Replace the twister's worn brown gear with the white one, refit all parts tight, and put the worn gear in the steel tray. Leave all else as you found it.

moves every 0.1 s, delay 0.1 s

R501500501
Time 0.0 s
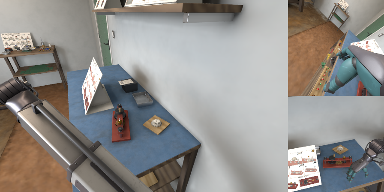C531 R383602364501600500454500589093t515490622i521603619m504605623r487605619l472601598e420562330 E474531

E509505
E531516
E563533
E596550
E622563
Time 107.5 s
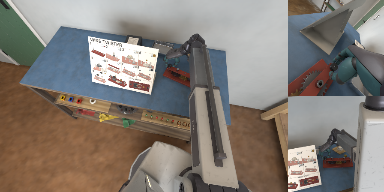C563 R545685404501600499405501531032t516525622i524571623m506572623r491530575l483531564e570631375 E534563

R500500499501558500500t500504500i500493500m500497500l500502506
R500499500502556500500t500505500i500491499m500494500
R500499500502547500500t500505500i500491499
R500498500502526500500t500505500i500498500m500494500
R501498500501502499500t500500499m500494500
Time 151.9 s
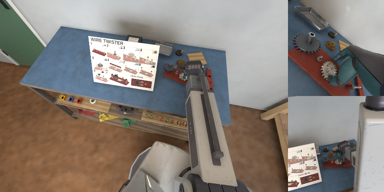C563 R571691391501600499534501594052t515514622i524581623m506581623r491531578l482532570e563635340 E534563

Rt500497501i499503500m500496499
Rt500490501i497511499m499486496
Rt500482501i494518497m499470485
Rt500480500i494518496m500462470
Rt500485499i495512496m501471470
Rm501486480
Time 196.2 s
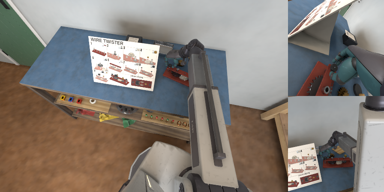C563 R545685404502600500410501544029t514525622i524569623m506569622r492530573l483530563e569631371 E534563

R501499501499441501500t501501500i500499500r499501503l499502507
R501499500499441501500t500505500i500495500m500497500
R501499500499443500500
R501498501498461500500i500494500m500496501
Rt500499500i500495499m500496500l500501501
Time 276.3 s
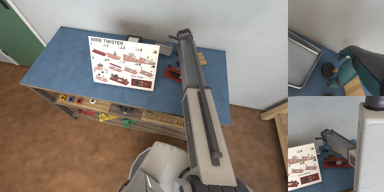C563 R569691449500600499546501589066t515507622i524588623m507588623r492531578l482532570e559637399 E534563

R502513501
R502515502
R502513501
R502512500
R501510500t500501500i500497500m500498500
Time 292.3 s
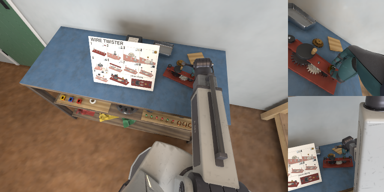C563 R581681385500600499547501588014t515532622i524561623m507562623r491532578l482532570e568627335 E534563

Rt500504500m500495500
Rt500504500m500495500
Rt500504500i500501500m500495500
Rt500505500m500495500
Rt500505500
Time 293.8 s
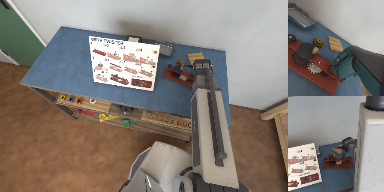C563 R581682386500600499546501589000t518545620i523557621m505550621r492530571l484531561e569628336 E534563

Rr500499496
Rr500500496l500501498
Rr500500496
hold
R503510500r500500497l501500500
R502507500t500513494r500500497
R502503500500500500500
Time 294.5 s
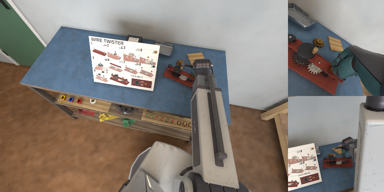C563 R581682386500600499546501589000t518545619i523557621m505549621r492529565l483531556e569628337 E534563

R501499500
R501495500t499512494i500498499m500494497
Rt498509496
R501497499t498509496
hold
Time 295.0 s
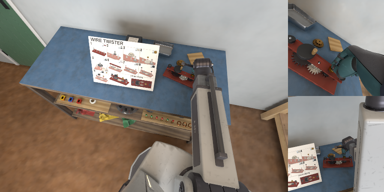C563 R581681385500600499546501589000t519548618i523557621m506548621r492529564l483531556e568627335 E534563

Rt497503499i499500500m500498499
Rt497500500i499501501m500499500
R501501500t496497501i500501501m500503501r500500502l501500503
R501502500t496490502i501503501m500510501r500501507l501499507
R501503500t496486502i501504500m500514501r499502513l499501514
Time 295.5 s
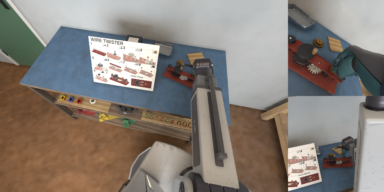C563 R581682385500600499546501589000t518544620i523560622m506552622r492529568l484531558e568627335 E534563

R502503500t497486502m501513501r499502510
R502502500m500507500
Rt499497501m500504501
hold
Rm500499500
Rm500499500
R501498500i500501500
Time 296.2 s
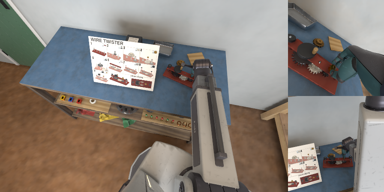C563 R581682385500600499546501589018t515531622i524564623m506565623r491531578l482532570e568628335 E534563

R501488500t500496500i500504500m500504500
R501479502t500493500i500508500m500507500
R498483515500499500500t500490500i500510500m500510500
R494494530500498500500t500489500i500511500m500511500
R492506539500498500500t500489500i500510500m500510500
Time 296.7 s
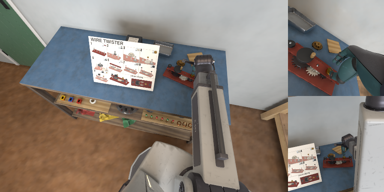C563 R580676388500600499546501589031t515525623i524571623m506571623r491531578l482532570e568623338 E534563

R492515541500498500500
R491520541500498500500
R491520541501498500500
R492519540501498501500
R492519538501498501500
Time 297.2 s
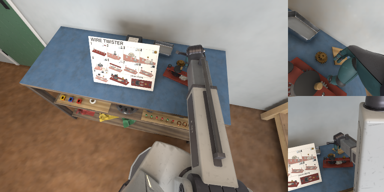C563 R574684410501600499542501591052t514514623i524581623m506581623r491531578l482532570e564629359 E534563

R493516532501498500500
R495512525
R498506513500499500500
R500502504
hold
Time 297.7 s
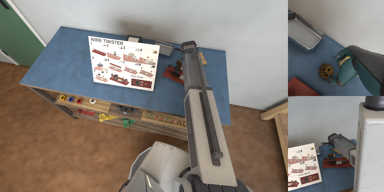C563 R571691425501600498540501592052t514514623i524581623m506581623r491531578l482532570e562636374 E534563

hold
R501507498
R500514497501500500500
R500515498
R500513499t501504500m500498500
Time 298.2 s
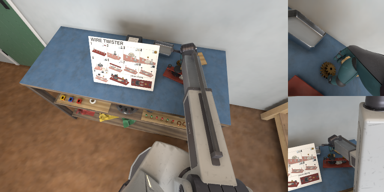C563 R570695424501600499540500592052t514514623i524581623m506581623r491531578l482532570e562639373 E534563

R500511499t501507500i500497500m500495500
R501509499m500495500
R501505500t500503500i500497500m500494500
Ri500496500m500494500
Ri500495500
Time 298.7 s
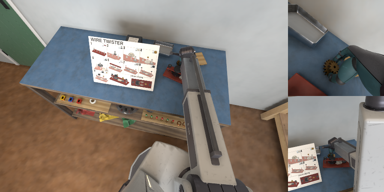C563 R570700424501600500539500592041t515520623i524578623m506575623r491531578l482532570e562643373 E534563

Rt500502500i500494500m500494500
Rt500505500i500493500m500499500
Rt500501500i500493500
Rt500505499i500497500m500497499
Rt501513497i499494499m500492498r500499497l501500499
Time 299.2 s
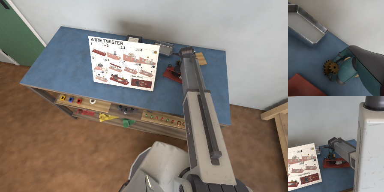C563 R570699424501600499539500592037t515520623i524571624m506571623r491531578l482532570e562643373 E534563

Rt502522494i498491498m500489497r500499496l501499496
Rt502519495i499492499m500492498l502499496
Rr500499496l502499496
R501496500t501519494i499492498r500499496l501500496
R500492501t501519494i498491498r500499496l501499496
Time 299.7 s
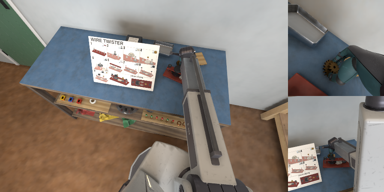C563 R570699424501600499539500592035t515520623i524571624m506570623r491530574l484531564e562643373 E534563

R496486506500497500500t501520494m500492497r500499496l501499496
R489483512500493500500r500499496l500500497
R481482521500488500500t502518495i499489498m500490497r500499496l500500498
R474482528500484500500t503518495i498488498r500499496l500501498
R470486532500482501500t503520495i498487498r500500496
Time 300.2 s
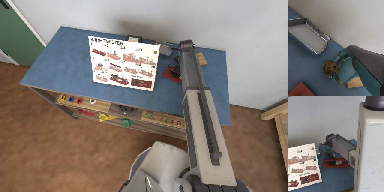C563 R563691431501600499527500596031t514523622i524570623m506567622r492528569l484530559e559637378 E534563

R469491533500481501500t503522494i498487497m500491497r500500496l500501499
R469496534501480501500l500500499
R470499532501481501500i498486497r500500497
R475500528500484501500
R481500521500488501500
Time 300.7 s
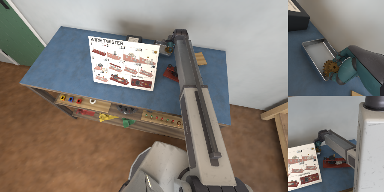C563 R546688448501600499492501600030t515523622i525570623m506567622r492528565l483531556e553634395 E534563

R489499512501493501500
hold
hold
hold
R502507500500500500500
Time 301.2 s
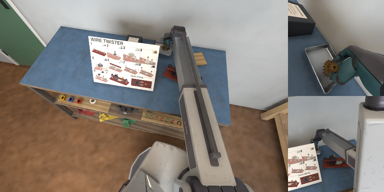C563 R542688453500600500483500599030t515524622i525570623m506567622r492528565l483531556e551634401 E534563

R503513500
R503515500
R503513500
R502511500
R501510500t504520494m500492497r500501498
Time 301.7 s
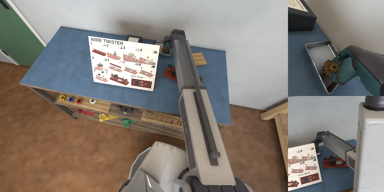C563 R543695453501600500483500599030t515524622i525570623m506567622r492528565l483531556e552639402 E534563

R501509500t504518495i497487498m500493498
R501507500t503517495i498488498m500494498
R501504500
Rt501514497i498490498m500496499r500500498
Rt501512497i498491498m500497499
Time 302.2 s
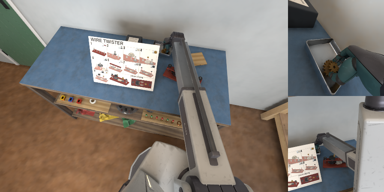C563 R543699453501600500483500599031t516523622i524571623m506567623r492529564l483531556e552643402 E534563

Rt501510497i498492498
Rt501508498i499494499m501498499r500500499
Rt500503500i500498500m500499500
Rt500500501i500500501m500501500r500500501
Rt500499500i500501500r499500500
Rm500501500r499500500
Rt500499500m500501500r500500499
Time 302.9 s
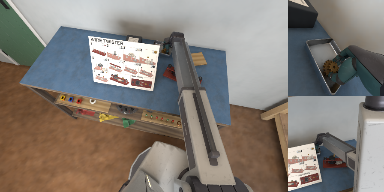C563 R543698453501600500483500599034t516522622i524573624m506569623r492529565l483531556e552643402 E534563

R501498500t500497500i500503499m500503500
R501488500t500493500i500509499m500509500r500500503l500500503
R501477500t500500499i500500499m500502500r500501505l500499505
R501467499t500499500i499500499m500503500r500501505l500500508
R501460498t499498500i499501500m501504500l500500505
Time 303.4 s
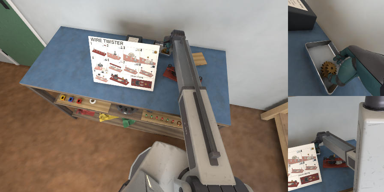C563 R543694453501600500483500599045t516517622i524578623m506575623r492529568l483530559e552639402 E534563

R501460491t499493500i500507500m501508500r499501503l499502508
R501464484t499491500i500509500m500510500r499501503
R501471482t500489500i500510500m500511500r499501503
R501477486i500508500m500509500r500501503
R501487493t500496500m500505500r500501503l501501502
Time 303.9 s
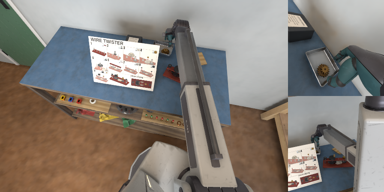C563 R543674448501600500483500599061t515509622i524585623m506585623r491531574l481531568e552622396 E534563

R501496498l501501502
Rr500500502
hold
hold
Rl500500501
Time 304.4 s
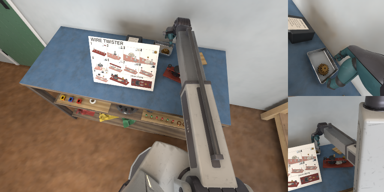C563 R543671446501600500483500599070t515505622i524590623m506590623r491532578l482532570e552619394 E534563

hold
hold
hold
hold
hold
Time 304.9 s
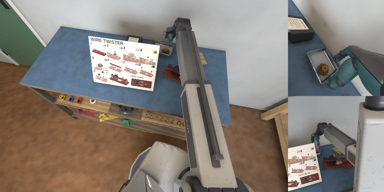C563 R543671446501600500483500599070t515505622i524590623m506590623r491531579l482532571e552619394 E534563

done
